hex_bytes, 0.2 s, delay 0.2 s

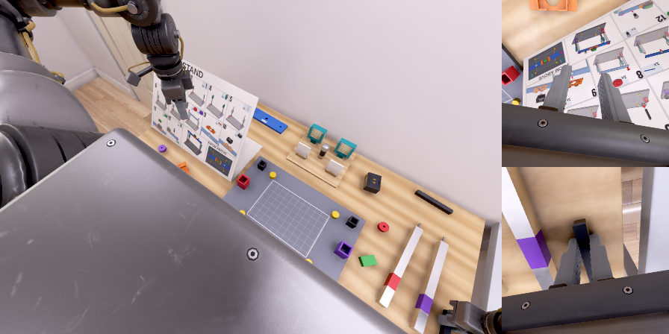R 486 638 -66, 0 100 0, 82 0 -57, 13. L -195 438 455, 0 100 0, -23 0 97, 34. Base. Camera 633, 0 86 51, 100 0 0

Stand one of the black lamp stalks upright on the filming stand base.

84A75F6FD89088A786FFF800800800800800800B13800800800
